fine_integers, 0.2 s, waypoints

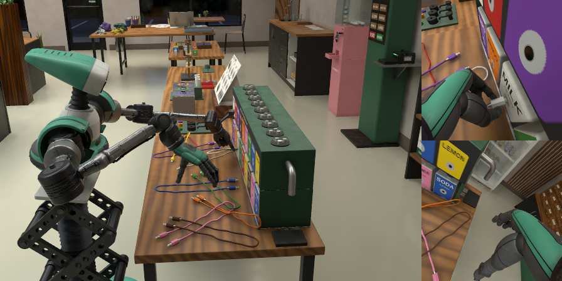R 472 -328 263, 1 0 -100, 99 -17 1, 96, tips 15 -12 123, 21 106 124, 4 106 125, -13 107 122, -28 104 102. L 667 439 57, 50 -17 -85, 3 -98 21, 8, tips 17 -27 124, 16 -56 126, 7 -45 62, -10 -43 56, -22 -42 51. Base. Camera 454 -1577 875, 5 93 -36, 100 -6 -2
47219,-32827,26303,23963,20195,90,9600,1495,-1203,12306,2110,10565,12424,395,10633,12532,-1254,10669,12163,-2814,10436,10223,66682,43916,5688,28376,1229,7612,833,1665,-2736,12400,1625,-5639,12579,665,-4499,6235,-1007,-4293,5560,-2203,-4189,5080,0,0,0

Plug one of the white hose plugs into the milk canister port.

47223,-32819,26302,23962,20195,88,9600,1492,-1200,12307,2113,10562,12425,393,10631,12533,-1256,10666,12164,-2815,10434,10224,66299,43628,5685,28284,2291,8381,987,1664,-2536,12400,1558,-5713,12567,662,-4482,6210,-1027,-4296,5553,-2149,-4146,5120,0,0,0
